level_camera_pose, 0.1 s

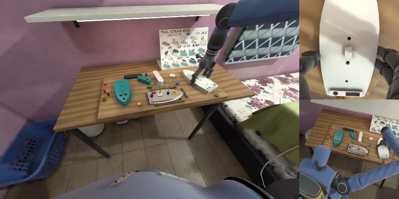R 352 435 581, 0 100 1, 84 0 54, 113, tips 0 -70 177, 15 64 178, -15 65 178. Base. Head 3 48. Camera 480, 0 75 67, 100 0 0
R588609395500600501584500554113t500500500i500500500m500500500 B500500500 E500500

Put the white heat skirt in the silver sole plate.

R588608395500600501584500554096t500529500i500478500m500477500
